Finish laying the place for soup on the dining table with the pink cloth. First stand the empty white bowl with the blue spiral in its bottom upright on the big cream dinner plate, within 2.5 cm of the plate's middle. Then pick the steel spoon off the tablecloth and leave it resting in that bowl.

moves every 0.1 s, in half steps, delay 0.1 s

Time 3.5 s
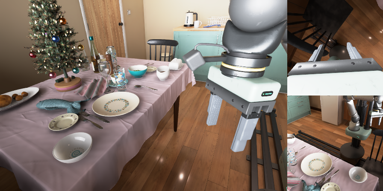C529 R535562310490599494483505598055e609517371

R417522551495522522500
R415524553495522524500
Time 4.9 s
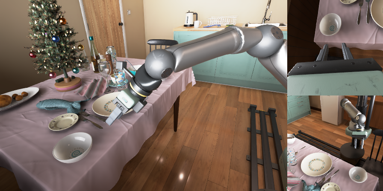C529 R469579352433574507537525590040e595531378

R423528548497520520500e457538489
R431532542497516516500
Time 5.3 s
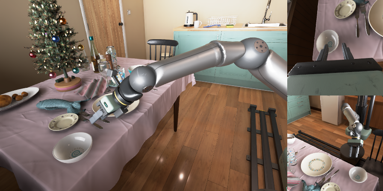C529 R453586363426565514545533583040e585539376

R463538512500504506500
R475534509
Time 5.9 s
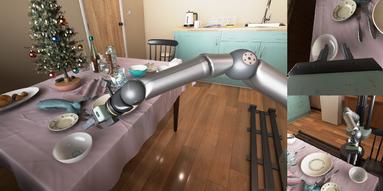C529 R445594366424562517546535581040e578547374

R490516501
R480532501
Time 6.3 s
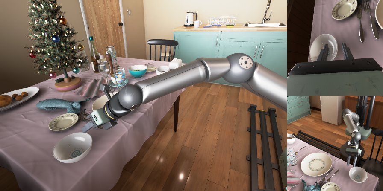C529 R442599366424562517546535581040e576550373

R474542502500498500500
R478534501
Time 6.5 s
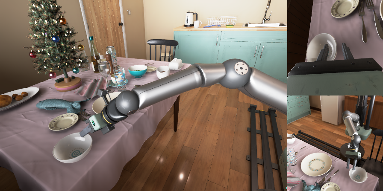C529 R439604366424562516546535582040e573554372

R482528499
R488522499
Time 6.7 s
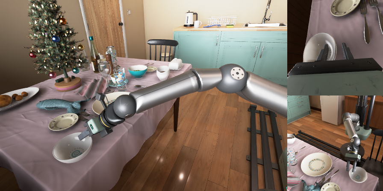C529 R437607366424563516546535582040e571558372

R494512502
hold
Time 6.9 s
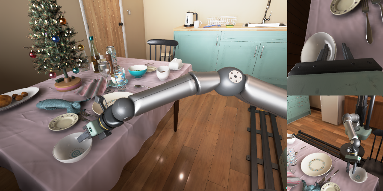C529 R436610366424562516546535582040e570560371

hold
hold
hold
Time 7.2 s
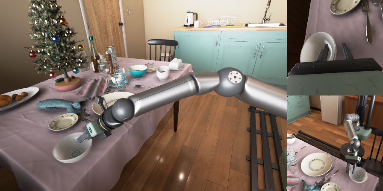C529 R436610366423562516546535582040e569561371

R500498500500500500460
hold
R500500500
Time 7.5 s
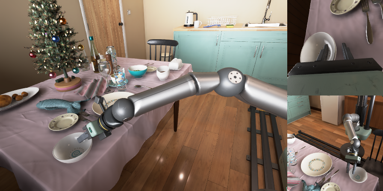C529 R436610366423562516546535582028e569561371

hold
R500496500
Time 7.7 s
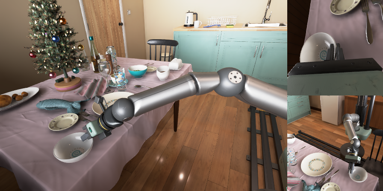C529 R436610366424562516546535582007e569561371

R500474502e502498504
R502448506e506490504
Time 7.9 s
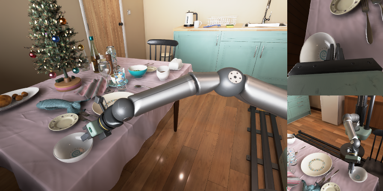C529 R436610366424563516546535582007e569561371

R510436529500504500500e516476509
R521440553500508502500e523470523
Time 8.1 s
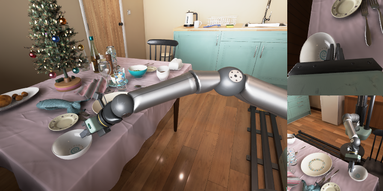C529 R436604367424563516546535582007e570560371

R532462578498510502500
R537488590498512500500
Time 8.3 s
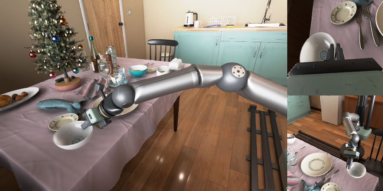C529 R438597372424562519548535581007e572556373

R538498596500512500500
R538500596500512500500
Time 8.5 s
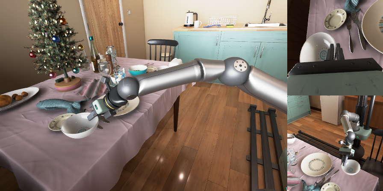C529 R442596383425562522552535578007e576554378

R540498599500514500500
R540500597500514500500e532490540
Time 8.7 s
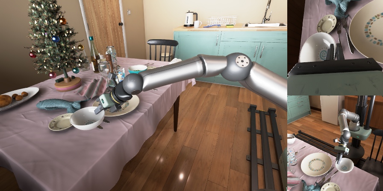C529 R447596393426562525555535576007e580551383

R538498596500512500500e532496542
R538500596498512500500e530498536
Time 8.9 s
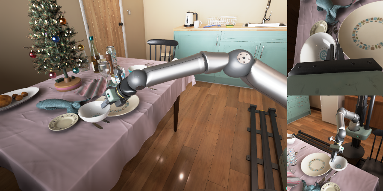C529 R451596404428562530559534573007e584550387

R539498594498514502500e528498532
R539498594500514502500
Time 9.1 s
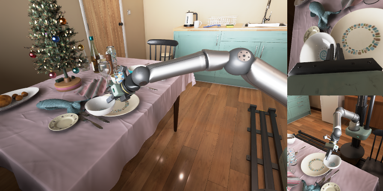C529 R455596415429563532563535570007e587550391

R537498590500512500500
R533500582500510500500
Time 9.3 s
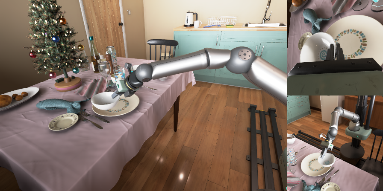C529 R460596426431562536566535566007e590550394

R530506570500510500500
R525512558500508500500
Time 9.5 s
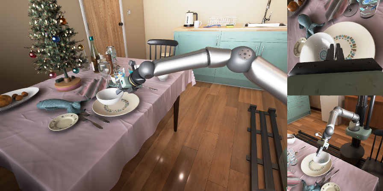C529 R463596435432562539569535564007e592550397

R516522541500506502500
R509526525
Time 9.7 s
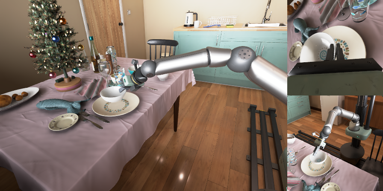C529 R466597442434563541571535561007e593551399

R504518508
hold
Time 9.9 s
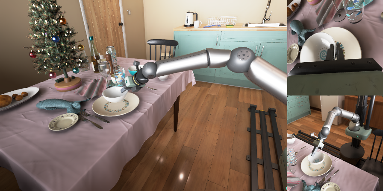C529 R467600445434562542571535561007e594552400

R500500498500500500500
hold
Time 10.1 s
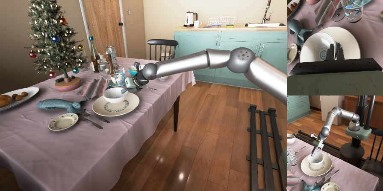C529 R468601445434562542571535561007e594552400

R500500500
R500510500
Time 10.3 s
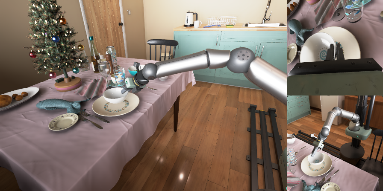C529 R468601445434562542572535561007e594552400

R498522500e498512508
R498526500
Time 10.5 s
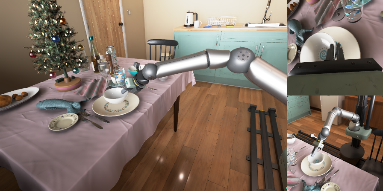C529 R468602445434562542572535560007e594552400

R500524502
R500518500
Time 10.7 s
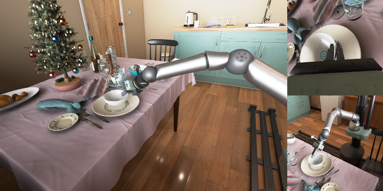C529 R467605445434562542572535561007e593554401

R500514500
R500506500
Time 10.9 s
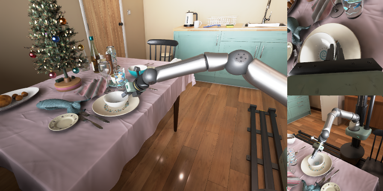C529 R467608445434562542572535561007e593554401

hold
hold
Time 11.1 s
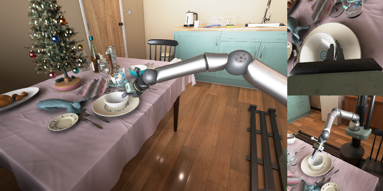C529 R467608445434562542571535560007e593555401

R500500500500500500500
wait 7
R500500500500500500526
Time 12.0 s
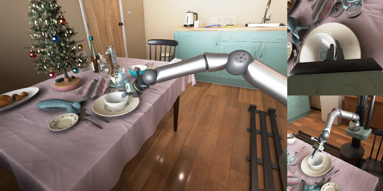C529 R467608445434562542571535560007e593555401

hold
hold
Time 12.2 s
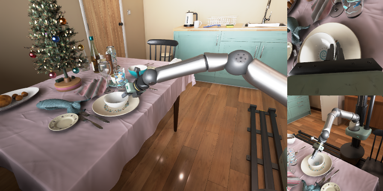C529 R467608445434562542571535560021e593555401

hold
R502496498
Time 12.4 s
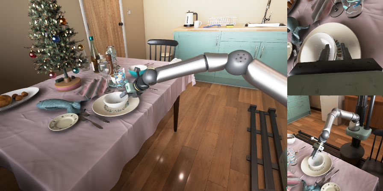C529 R467608445434562542571535560033e593555401

R512480493
R523460487
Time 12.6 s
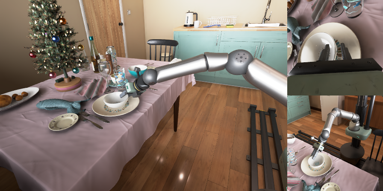C529 R468607445434562542571535560033e593554401

R533440484
R541434486502498498500
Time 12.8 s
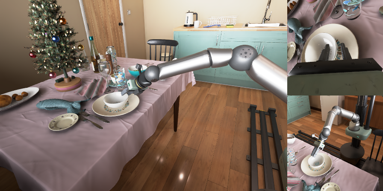C529 R471602443434562542571535560033e596550401

R558442505506492496500
R571460526510486495500
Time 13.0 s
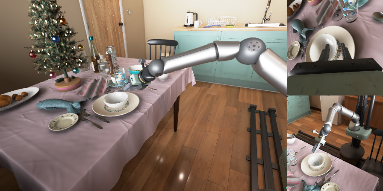C529 R476594442433562542571534562033e601543400

R576482544512482493500e574478530
R575498554515480491500e574494538
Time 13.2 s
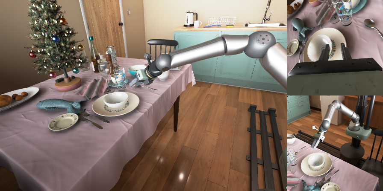C529 R484591446432561541568529568033e609538401

R575504560516480493500e572500538
R573502558516480493500
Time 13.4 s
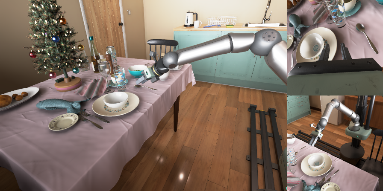C529 R493591453431561539563523574033e617537405

R573504558517480491500
R573506558514480493500
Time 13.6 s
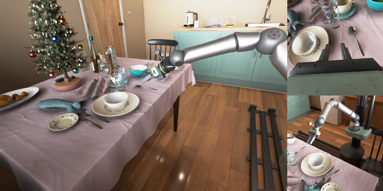C529 R501591459430561538558516580033e625538409

R567510556514480493500
R557514553514482493500
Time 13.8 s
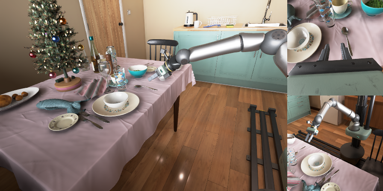C529 R509592465429560536552510585033e633540413

R541522546512486495500
R526530540508490496500
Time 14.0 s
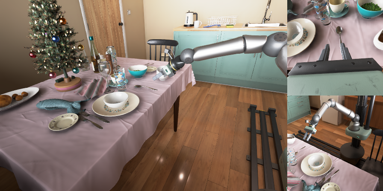C529 R515594471428560535546504589033e639543417

R504536526504492498500
R493534518502496498500
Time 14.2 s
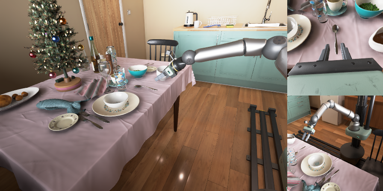C529 R517597475428560534543501590033e642547420

R492520508
hold
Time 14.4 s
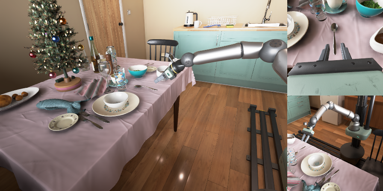C529 R516601477428561533542500591033e641551422

hold
R500502500
R492516504500502500500
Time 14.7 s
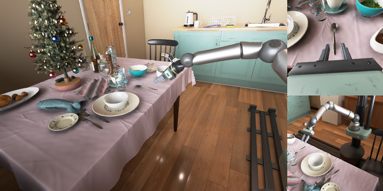C529 R516601477428561533542500591033e641551422

R482530505
R478538507500502500500e476522507
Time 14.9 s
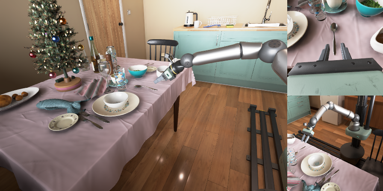C529 R515602477428560534542500591033e640552422

R477540509
R479536509500502500500
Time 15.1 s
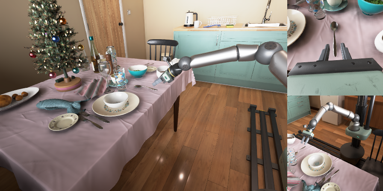C529 R512607477428561534543500590033e637554423

R482530505500504500500
R488522505
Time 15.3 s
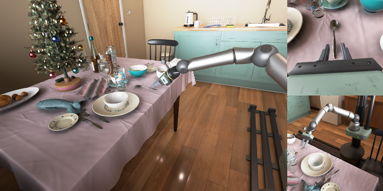C529 R510611478428561534543500590033e634557424

R490518503
R496510502
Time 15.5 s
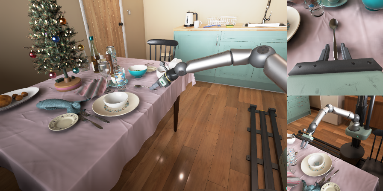C529 R508613479429561536545500589033e631557424

hold
R498506500
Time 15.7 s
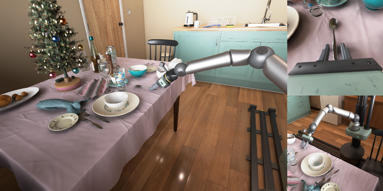C529 R508614479429560536545500589033e631558424

hold
R498506500500500500467
hold
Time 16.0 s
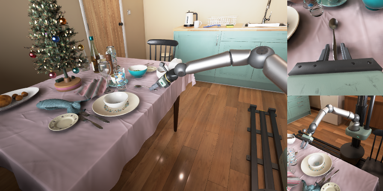C529 R508614479429560536545500589033e631558424

hold
hold
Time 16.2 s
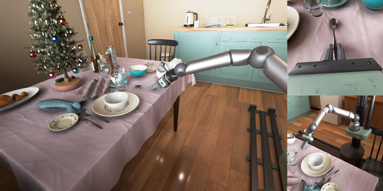C529 R508614479428560536545500589012e631558424

R498502500
R502480498
R506452496
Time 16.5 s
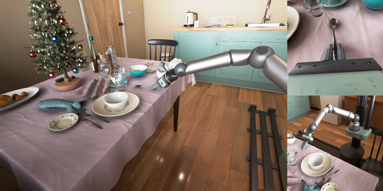C529 R508614479428560536545500589012e631558423

R509426490
R507416484
